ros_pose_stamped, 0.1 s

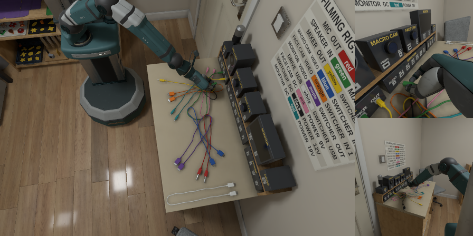R 449 663 89, -15 75 -64, 98 20 0, 0, tips 16 37 123, 16 58 124, 7 45 63. Base. Camera 969 357 996, -37 10 -92, 17 99 4
pose: {position: {x: 0.4489, y: 0.6633, z: 0.0894}, orientation: {x: -0.573, y: -0.702, z: -0.268, w: 0.326}}
gripper: {position: 0.0000}
thumb: {thumb_x: 0.0160, thumb_y: 0.0367, thumb_z: 0.1232}
index: {index_x: 0.0159, index_y: 0.0580, index_z: 0.1243}
middle: {middle_x: 0.0068, middle_y: 0.0450, middle_z: 0.0626}
base: {forward: 0.0000, left: 0.0000, turn_left: 0.000}

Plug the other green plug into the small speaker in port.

pose: {position: {x: 0.4491, y: 0.6633, z: 0.0894}, orientation: {x: -0.573, y: -0.702, z: -0.268, w: 0.327}}
thumb: {thumb_x: 0.0168, thumb_y: 0.0446, thumb_z: 0.1205}
index: {index_x: 0.0170, index_y: 0.0502, index_z: 0.1215}
middle: {middle_x: 0.0067, middle_y: 0.0450, middle_z: 0.0635}
base: {forward: -0.0401, left: 0.0000, turn_left: 0.001}
